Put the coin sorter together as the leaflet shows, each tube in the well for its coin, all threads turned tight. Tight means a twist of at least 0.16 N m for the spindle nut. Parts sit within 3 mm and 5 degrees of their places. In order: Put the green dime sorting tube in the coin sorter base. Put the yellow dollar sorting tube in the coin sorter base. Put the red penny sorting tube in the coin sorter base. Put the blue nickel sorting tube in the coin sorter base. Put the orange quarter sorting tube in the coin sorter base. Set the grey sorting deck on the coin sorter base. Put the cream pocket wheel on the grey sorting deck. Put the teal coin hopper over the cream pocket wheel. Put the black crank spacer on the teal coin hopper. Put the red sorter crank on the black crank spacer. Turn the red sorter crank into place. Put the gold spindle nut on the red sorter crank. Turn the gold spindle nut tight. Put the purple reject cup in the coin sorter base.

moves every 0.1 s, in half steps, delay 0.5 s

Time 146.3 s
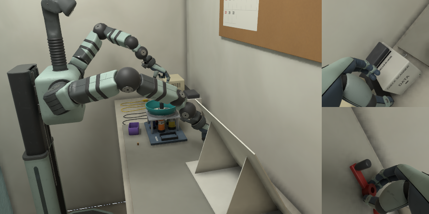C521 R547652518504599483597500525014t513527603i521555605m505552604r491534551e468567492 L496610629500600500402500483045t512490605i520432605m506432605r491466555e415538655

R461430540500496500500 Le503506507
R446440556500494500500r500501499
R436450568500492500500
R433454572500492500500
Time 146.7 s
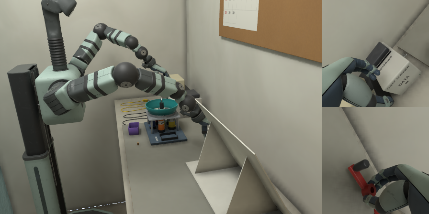C521 R547640518504599483597500525014t513527603i521555605m506552604r491534549e464559491 L496610629500600500402500483045t512490605i520432605m506432605r491466555e415538655

R433454570500494502500
R435454570500494502500
R435454570500494500500
R433454570500494500500
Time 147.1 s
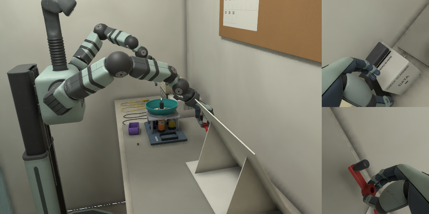C521 R536625530505599484596500529014t513527603i521555605m506552604r491536547e459549492 L496610629500600500402500483045t512490605i520432605m506432605r491466555e415539656

R433454570500492500500
R433454570500492500500
R433454570500494500500
R433456570500494502500e473476538
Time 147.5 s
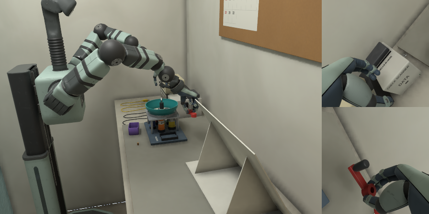C521 R524616544506598484594500533014t513527603i521555605m506552604r491536547e454540497 L496610629500600500402500483045t512490605i520432605m506432605r491466555e415539656

R436460568500492502500e475480536
R448482556500494500500
R463508538500496500500
R480528519
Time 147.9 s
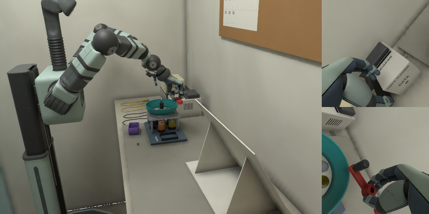C521 R510606559507598484592500538014t513527603i521555605m506552604r491536547e447532505 L496610629500600500402500483045t512490605i520432605m506432605r491466555e415539656

R493536505
R498524498
Rt504527487i496482493m499486493
hold
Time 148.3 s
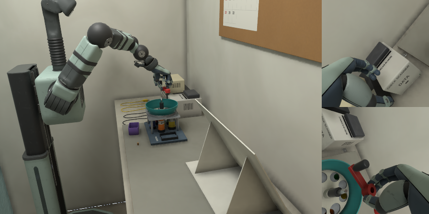C521 R497600572508598484591500542014t513527603i521555605m506552604r491536547e443529512 L496610629500600500402500483045t512490605i520432605m506432605r491466555e415539656

R498500500
R498502498502500498500
R495508493507500497500
R492514488511500498500
